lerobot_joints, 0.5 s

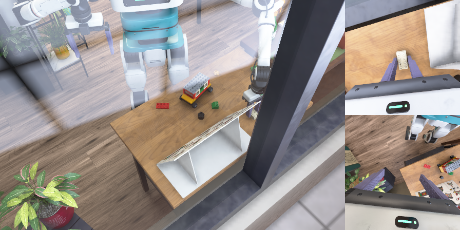R joints 99 50 -67 113 -71 115 -112, 377 -227 372, 0 0 -100, 0 100 0, 128. L joints 79 56 -108 70 -87 63 40, 498 441 18, 0 0 -100, 43 -90 0, 38. Torso joints 390. Base. Camera 1349 43 1215, -59 1 -81, 9 99 -5
{"right_j1.pos": 99.5, "right_j2.pos": 50.4, "right_j3.pos": -66.8, "right_j4.pos": 112.8, "right_j5.pos": -71.2, "right_j6.pos": 115.1, "right_j7.pos": -112.2, "right_grip.pos": 100, "left_j1.pos": 79.1, "left_j2.pos": 56.1, "left_j3.pos": -107.7, "left_j4.pos": 70.3, "left_j5.pos": -86.8, "left_j6.pos": 62.7, "left_j7.pos": 39.8, "left_grip.pos": 29, "t1.pos": 390.3, "forward.pos": 0.0, "left.pos": 0.0, "turn_left.pos": 0.0}

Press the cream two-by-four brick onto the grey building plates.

{"right_j1.pos": 99.5, "right_j2.pos": 50.6, "right_j3.pos": -66.8, "right_j4.pos": 112.9, "right_j5.pos": -71.1, "right_j6.pos": 115.1, "right_j7.pos": -112.1, "right_grip.pos": 100, "left_j1.pos": 83.7, "left_j2.pos": 59.0, "left_j3.pos": -106.8, "left_j4.pos": 75.2, "left_j5.pos": -87.6, "left_j6.pos": 67.6, "left_j7.pos": 41.1, "left_grip.pos": 17, "t1.pos": 390.4, "forward.pos": 0.0, "left.pos": -0.1, "turn_left.pos": 0.0}
